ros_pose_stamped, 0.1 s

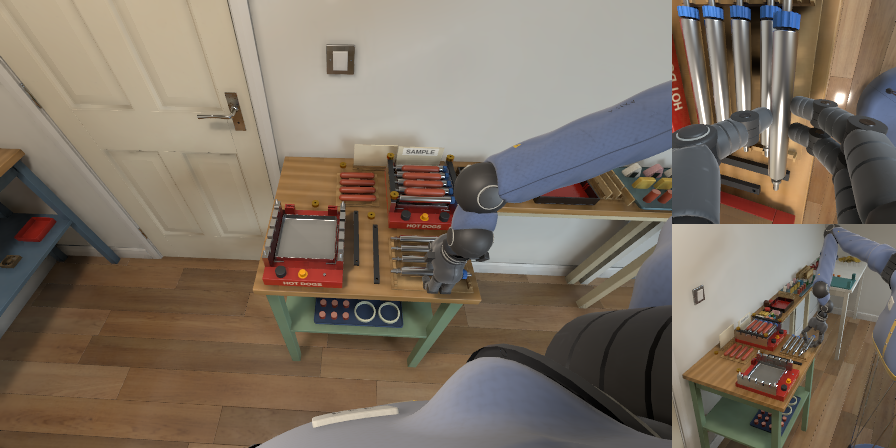R 429 -403 73, 25 -11 -96, -89 36 -27, 15, tips 0 -23 176, 15 15 178, -15 15 178. Base. Head -19 51. Camera 127 -33 783, 60 -20 -78, -33 -94 0
pose: {position: {x: 0.4287, y: -0.4032, z: 0.0728}, orientation: {x: -0.554, y: 0.821, z: -0.114, w: 0.073}}
gripper: {position: 0.0155}
thumb: {thumb_x: 0.0000, thumb_y: -0.0231, thumb_z: 0.1761}
index: {index_x: 0.0152, index_y: 0.0149, index_z: 0.1776}
middle: {middle_x: -0.0152, middle_y: 0.0148, middle_z: 0.1776}
base: {forward: 0.0000, left: 0.0000, turn_left: 0.000}
head: {pan: -0.333, tilt: 0.887}

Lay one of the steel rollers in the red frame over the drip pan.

pose: {position: {x: 0.4291, y: -0.4034, z: 0.0772}, orientation: {x: -0.554, y: 0.821, z: -0.114, w: 0.073}}
gripper: {position: 0.0010}
thumb: {thumb_x: 0.0000, thumb_y: 0.0002, thumb_z: 0.1663}
index: {index_x: 0.0152, index_y: -0.0023, index_z: 0.1707}
middle: {middle_x: -0.0152, middle_y: -0.0026, middle_z: 0.1702}
base: {forward: 0.0001, left: 0.0001, turn_left: 0.000}
